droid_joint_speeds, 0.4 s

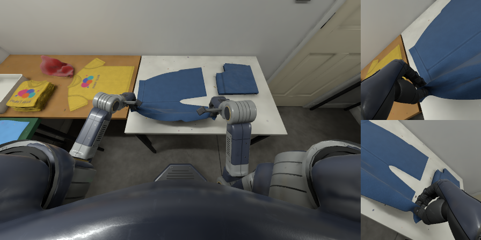R joints -62 4 51 132 -9 -97 6, 398 -154 968, 0 0 -100, 100 0 0, 0, tips 18 41 123, 22 55 124, 7 51 127, -13 48 121, -28 49 109. L joints 80 35 -89 109 24 -71 20, 480 257 895, 0 0 -100, -100 1 0, 2, tips 16 -37 125, 20 -53 126, 5 -53 126, -13 -48 122, -28 -49 110. Torso joints 634. Base. Head 0 63. Camera 112 1 1475, 44 0 -90, 0 -100 0

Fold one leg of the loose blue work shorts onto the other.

[0.26, 0.77, -0.03, -0.23, -0.39, -0.17, -0.59, 1.00, 0.000, 0.000, 0.000, 0.000, 0.000, 0.000, 0.000, 0.000, 0.000, 0.000, 0.000, 0.000, 0.000, 0.000, 0.000, -0.27, 0.14, 0.24, -0.08, 0.11, -0.08, 0.06, 1.00, 0.000, 0.000, 0.000, 0.000, 0.000, 0.000, 0.000, 0.000, 0.000, 0.000, 0.000, 0.000, 0.000, 0.000, 0.000, -0.001, 0.000, 0.000, 0.000, 0.00, 0.00]
